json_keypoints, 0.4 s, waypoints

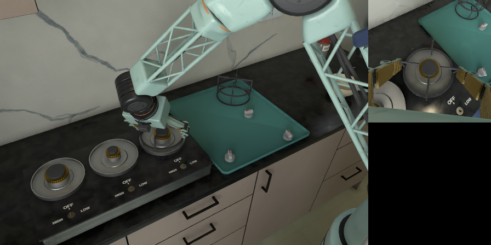R 673 371 984, 37 -38 -85, -71 -71 0, 160. Camera -103 714 1737, 66 -37 -65, -50 -87 -1
{"arm": {"points": [628.4, 415.9, 1085.4, 736.7, 434.2, 983.4, 610.0, 306.8, 984.2]}}

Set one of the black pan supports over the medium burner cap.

{"arm": {"points": [631.7, 411.9, 1075.6, 735.7, 428.4, 972.7, 615.4, 307.5, 973.1]}}
